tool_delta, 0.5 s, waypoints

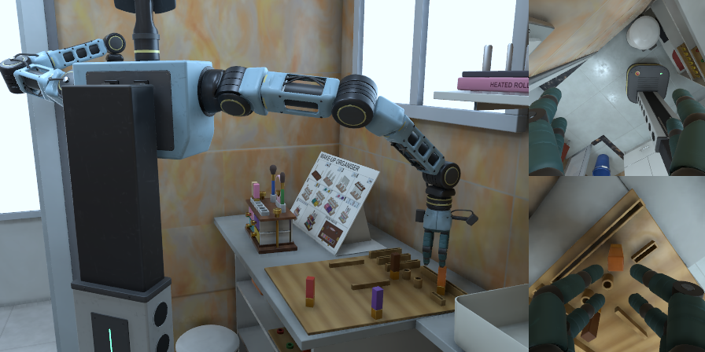R 432 463 1116, 0 100 0, -42 0 -91, 27, tips 18 -22 131, 19 21 131, -19 21 131, -19 -22 131. L -495 117 1587, 0 100 0, 93 0 -36, 112, tips 19 66 131, 19 -66 131, -19 -66 131, -19 66 131. Base. Camera 568, 0 21 98, 100 1 0

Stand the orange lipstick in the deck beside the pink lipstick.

R500498527500500500499t500500500i500500500m500500500r500500500 L500500500500500500500 B500500500
